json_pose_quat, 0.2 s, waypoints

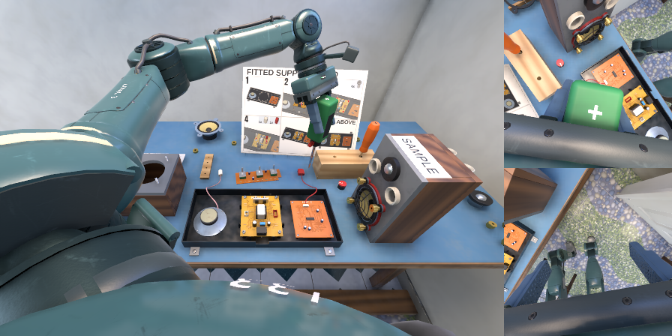R 421 -181 308, 0 0 -100, 0 -100 0, 110. L 544 196 240, -6 -50 -87, -99 11 0, 42. Base. Head 40 45. Camera 92 52 523, 55 45 -70, 64 -77 0
{"right": {"position": [0.421, -0.181, 0.308], "rotation": [0.000, -1.000, 0.000, 0.000], "gripper": 0.110}, "left": {"position": [0.544, 0.196, 0.240], "rotation": [0.193, 0.645, -0.719, 0.171], "gripper": 0.042}, "base": [0.000, 0.000, 0.000], "head": [0.693, 0.779]}

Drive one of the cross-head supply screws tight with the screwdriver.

{"left": {"position": [0.495, 0.211, 0.232], "rotation": [0.216, 0.528, -0.809, 0.141], "gripper": 0.032}}
